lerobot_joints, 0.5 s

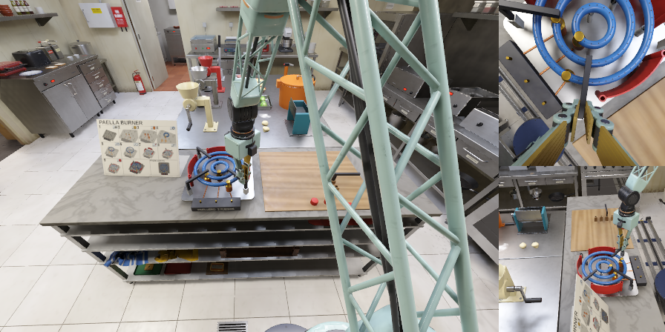R joints -19 33 117 0 29 -27, 663 218 116, 1 1 -100, 71 -70 0, 11. Torso joints 169. Camera 64 208 726, 74 -2 -67, -3 -100 0
{"j1.pos": -18.9, "j2.pos": 32.9, "j3.pos": 117.0, "j4.pos": 0.4, "j5.pos": 29.4, "j6.pos": -26.7, "grip.pos": 6, "t1.pos": 169.0}

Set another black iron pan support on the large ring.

{"j1.pos": -18.9, "j2.pos": 32.9, "j3.pos": 117.0, "j4.pos": 0.3, "j5.pos": 29.5, "j6.pos": -26.6, "grip.pos": 14, "t1.pos": 169.0}
